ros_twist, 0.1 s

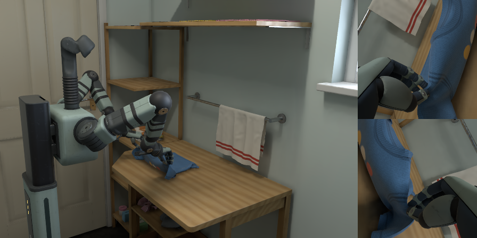R 463 -133 83, 36 -1 -93, 82 48 31, 0, tips 13 38 102, 17 49 105, 4 46 105, -11 43 102. L 460 141 86, 35 1 -94, -83 46 -31, 0, tips 14 -35 102, 19 -47 105, 3 -46 104, -11 -42 102. Base. Camera -392 -1494 726, 54 80 -25, 83 -56 1

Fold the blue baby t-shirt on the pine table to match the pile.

right_twist: {linear: {x: -0.032, y: 0.010, z: -0.045}, angular: {x: 0.00, y: -0.11, z: 0.03}}
right_gripper: {position: 0.000}
right_thumb: {thumb_x: 0.000, thumb_y: 0.000, thumb_z: 0.000}
right_index: {index_x: 0.000, index_y: 0.000, index_z: 0.000}
right_middle: {middle_x: 0.000, middle_y: 0.000, middle_z: 0.000}
right_ring: {ring_x: 0.000, ring_y: 0.000, ring_z: 0.000}
left_twist: {linear: {x: -0.024, y: -0.012, z: -0.047}, angular: {x: -0.01, y: -0.18, z: 0.04}}
left_gripper: {position: 0.000}
left_thumb: {thumb_x: 0.000, thumb_y: 0.000, thumb_z: 0.000}
left_index: {index_x: 0.000, index_y: 0.000, index_z: 0.000}
left_middle: {middle_x: 0.000, middle_y: 0.000, middle_z: 0.000}
left_ring: {ring_x: 0.000, ring_y: 0.000, ring_z: 0.000}
cmd_vel: {linear: {x: 0.000, y: 0.000}, angular: {z: 0.00}}
